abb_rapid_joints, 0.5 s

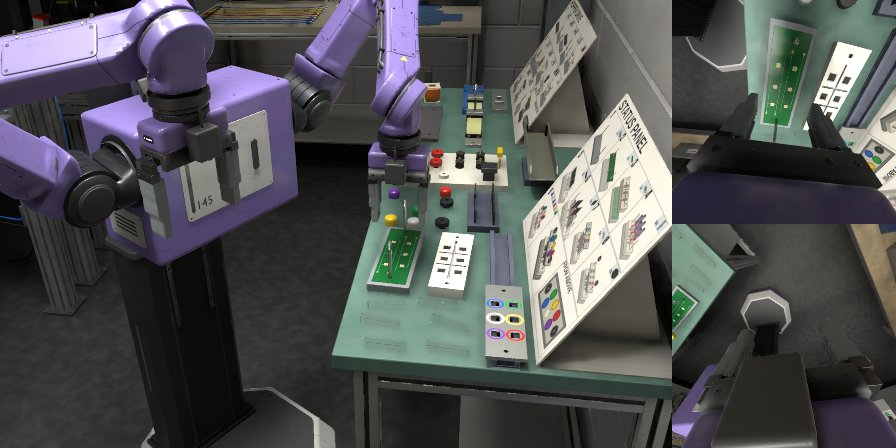R joints 170 48 43 106 1 -124 83, 390 -251 281, 0 0 -100, 0 -100 0, 94. L joints 160 30 34 125 -21 -73 10, 387 152 99, 0 0 -100, 88 47 0, 70. Torso joints 655. Camera 1029 -677 672, -60 63 -49, 74 67 -4
T_ROB_R: MoveAbsJ [169.6,47.8,42.6,105.8,1.2,-123.7,83.5], vmax, fine, tool0;
T_ROB_R: g_MoveTo 94.0;
T_ROB_L: MoveAbsJ [160.4,30.5,34.3,124.7,-21.4,-72.8,9.8], vmax, fine, tool0;
T_ROB_L: g_MoveTo 69.8;
Set_torso [654.6];

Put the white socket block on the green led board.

T_ROB_R: MoveAbsJ [169.7,47.9,42.6,105.9,1.2,-123.7,83.5], vmax, fine, tool0;
T_ROB_L: MoveAbsJ [148.2,32.0,32.2,112.0,-27.8,-73.5,2.0], vmax, fine, tool0;
